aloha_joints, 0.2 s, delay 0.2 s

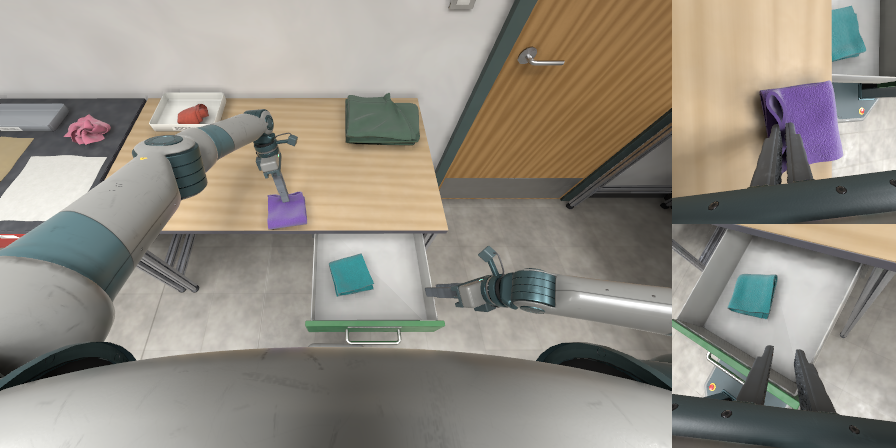R joints 27 72 -84 127 28 -33 58, 342 -276 860, 26 41 -87, 33 -89 -32, 30. L joints 64 12 -92 31 100 -79 -66, 670 174 841, -32 -18 -93, -93 -12 34, 7. Torso joints 901. Base. Head 0 60. Camera 123 -2 1609, 50 0 -87, 0 -100 0
[1.125, 0.210, -1.608, 0.534, 1.737, -1.384, -1.147, 0.05, 0.464, 1.256, -1.469, 2.211, 0.488, -0.576, 1.005, 0.24, 0.901, 0.000, 0.000, 0.000, 0.001, 1.045]

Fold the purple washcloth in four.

[1.121, 0.184, -1.605, 0.475, 1.738, -1.392, -1.182, 0.05, 0.464, 1.256, -1.469, 2.211, 0.488, -0.577, 1.005, 0.24, 0.901, 0.000, 0.000, 0.000, 0.001, 1.045]
